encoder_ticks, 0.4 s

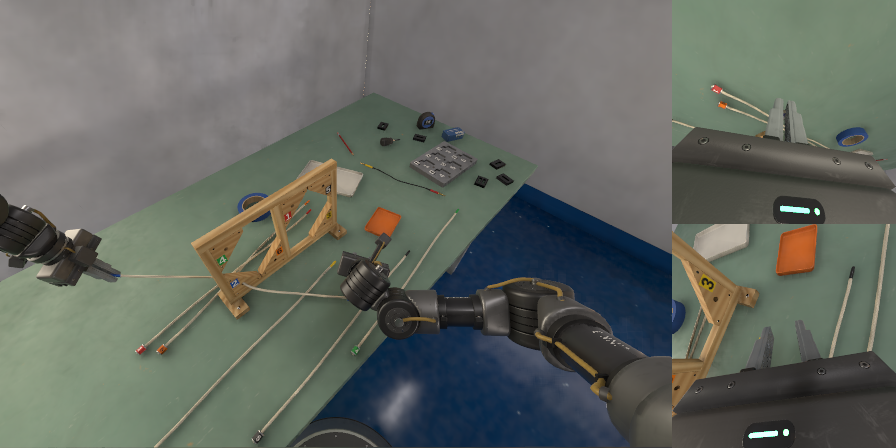R joints 45 17 -95 100 45 -85 -114, 547 -68 83, 73 -6 -69, -23 -96 -17, 32. L joints 94 69 -124 85 -50 16 14, 475 527 124, 11 -26 -96, 99 -7 13, 5. Torso joints 853. Base. Head 0 50. Camera 128 0 725, 64 0 -77, 0 -100 0
2557,2240,964,3187,2563,1076,755,32,3118,2827,643,3019,1481,2231,2213,5,853,0,0,2048,2047,2616

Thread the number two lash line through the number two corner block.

2587,2241,972,3115,2575,945,816,32,3120,2894,628,2962,1422,2244,2166,0,853,0,0,2048,2046,2616
